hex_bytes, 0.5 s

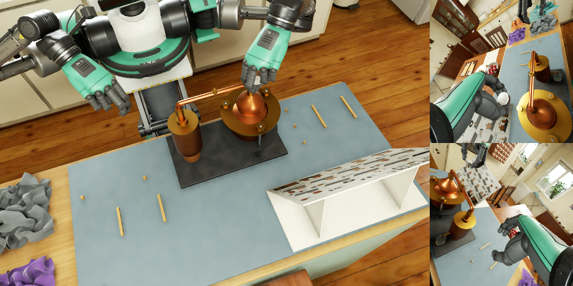R -274 586 471, 11 99 -9, 78 -14 -61, 44, tips 15 18 124, 23 76 125, 6 76 125, -10 40 66, -22 40 60. L 61 573 513, 1 100 -1, 59 0 81, 25, tips 15 -24 124, 24 -64 126, 6 -65 125, -10 -43 56, -22 -42 51. Base. Camera 929, -6 85 52, 100 7 0

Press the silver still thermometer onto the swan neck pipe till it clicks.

8008008008008008008C1800800800800800800800800800800800800800800800C2D61F82D8067FB716E4C800800800800800800800800800800800800800800800800800800
